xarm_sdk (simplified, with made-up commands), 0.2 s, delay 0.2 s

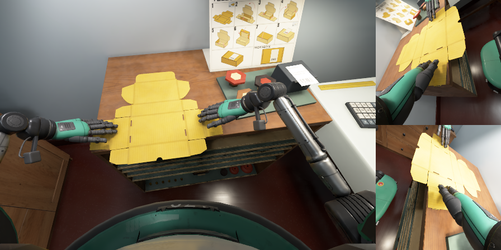R 423 -146 830, -1 -10 -100, 29 95 -10, 30, tips 55 104 74, 27 143 97, 1 154 101, -18 145 97, -40 122 87. L 347 359 824, -3 9 -100, -57 82 9, 33, tips 56 -104 75, 27 -146 93, 3 -157 97, -17 -145 97, -40 -121 88. Base. Head 0 54. Camera 95 0 1358, 54 0 -84, 0 -100 0
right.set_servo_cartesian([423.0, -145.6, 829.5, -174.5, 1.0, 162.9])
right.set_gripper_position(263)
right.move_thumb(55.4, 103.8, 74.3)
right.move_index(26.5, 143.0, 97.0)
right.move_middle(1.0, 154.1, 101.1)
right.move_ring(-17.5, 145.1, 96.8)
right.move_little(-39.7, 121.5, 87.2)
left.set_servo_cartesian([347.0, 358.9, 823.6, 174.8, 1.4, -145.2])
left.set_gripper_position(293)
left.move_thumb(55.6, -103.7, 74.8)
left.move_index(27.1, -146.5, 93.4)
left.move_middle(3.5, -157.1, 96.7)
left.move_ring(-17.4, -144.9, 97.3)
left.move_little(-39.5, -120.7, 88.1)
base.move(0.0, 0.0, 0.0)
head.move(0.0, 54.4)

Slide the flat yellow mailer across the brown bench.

right.set_servo_cartesian([384.2, -143.7, 822.7, -171.9, -0.1, 164.0])
right.set_gripper_position(131)
right.move_index(26.6, 143.3, 96.8)
right.move_middle(13.0, 140.8, 113.5)
right.move_ring(-17.4, 145.0, 96.9)
right.move_little(-40.2, 123.3, 84.5)
left.set_servo_cartesian([309.0, 361.5, 818.0, 172.3, 0.5, -145.8])
left.set_gripper_position(148)
left.move_thumb(55.7, -104.1, 75.1)
left.move_index(26.6, -145.7, 95.1)
left.move_middle(8.9, -140.9, 113.7)
left.move_ring(-17.2, -144.2, 97.9)
left.move_little(-40.1, -122.6, 85.3)
